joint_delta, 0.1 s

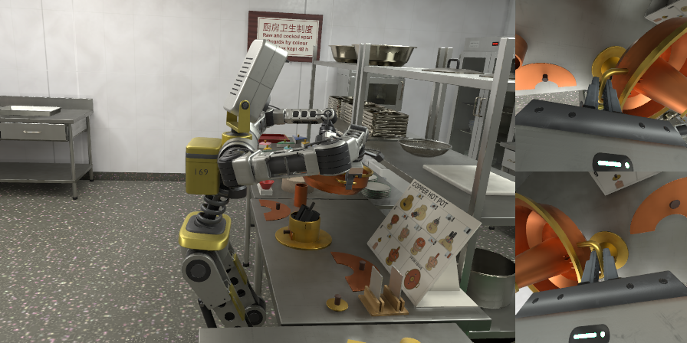R joints 107 29 -94 99 -68 69 66, 434 -3 258, 4 40 -92, 5 -92 -40, 10. L joints 124 73 -116 96 -52 91 30, 393 324 251, -11 -46 -88, 16 -88 44, 10. Torso joints 402. Base. Camera 110 -1441 690, 0 96 -27, 100 1 5

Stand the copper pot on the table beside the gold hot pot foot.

R482459487462445453495490 L479490502443469477438490 B500500500
